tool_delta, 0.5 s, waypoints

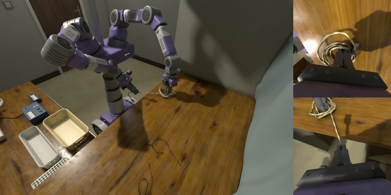R -72 559 686, 66 73 -16, -23 0 -97, 4. L 143 567 694, -2 100 0, 51 1 -86, 7. Camera 579, 0 66 75, 100 0 0

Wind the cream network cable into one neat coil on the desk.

R509499507499498500496 L503502500499501498502
